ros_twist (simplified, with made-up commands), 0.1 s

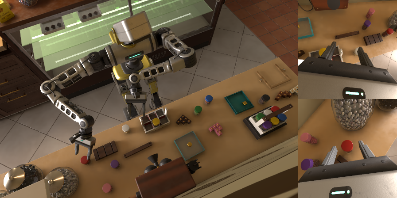R 484 -487 105, 52 -51 -69, -70 -71 0, 68. L 423 -121 198, 65 -30 -70, -43 -90 -1, 67. Base. Camera 852 -161 1165, -45 13 -89, 39 92 -7

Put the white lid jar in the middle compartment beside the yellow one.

right_twist: {linear: {x: 0.000, y: 0.000, z: 0.000}, angular: {x: 0.00, y: 0.00, z: 0.00}}
right_gripper: {position: 0.068}
left_twist: {linear: {x: -0.051, y: -0.136, z: -0.083}, angular: {x: 0.02, y: -0.01, z: -0.71}}
left_gripper: {position: 0.067}
cmd_vel: {linear: {x: 0.000, y: 0.000}, angular: {z: 0.00}}
